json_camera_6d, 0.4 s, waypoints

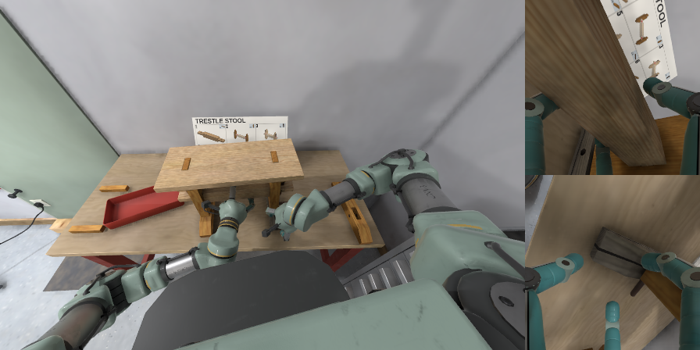R 73 171 662, -11 33 94, -5 -95 32, 72, tips 0 -44 146, 38 22 147, -38 22 147. L -87 57 656, 8 -60 79, -8 -80 -60, 73, tips 0 46 146, 31 -29 146, -30 -34 145. Base. Camera 669, 0 -66 -75
{"right": {"position": [0.073, 0.171, 0.662], "rotation": [-0.993, 0.014, -0.116, -0.051, -0.945, 0.322], "gripper": 0.072, "thumb": [0.000, -0.044, 0.146], "index": [0.038, 0.022, 0.147], "middle": [-0.038, 0.022, 0.147]}, "left": {"position": [-0.087, 0.057, 0.656], "rotation": [-0.993, 0.018, 0.116, -0.084, -0.798, -0.597], "gripper": 0.073, "thumb": [0.000, 0.046, 0.146], "index": [0.031, -0.029, 0.146], "middle": [-0.030, -0.034, 0.145]}, "base": [0.000, 0.000, 0.000]}

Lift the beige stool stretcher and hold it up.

{"right": {"position": [0.059, 0.173, 0.656], "rotation": [-0.994, 0.082, -0.076, -0.103, -0.936, 0.337], "gripper": 0.075, "thumb": [0.000, -0.046, 0.146], "index": [0.039, 0.023, 0.147], "middle": [-0.039, 0.023, 0.147]}, "left": {"position": [-0.099, 0.047, 0.641], "rotation": [-0.982, 0.069, 0.178, -0.164, -0.782, -0.601], "gripper": 0.059, "thumb": [0.000, 0.041, 0.146], "index": [0.036, -0.020, 0.147], "middle": [-0.036, -0.018, 0.147]}, "base": [0.000, 0.000, 0.000]}
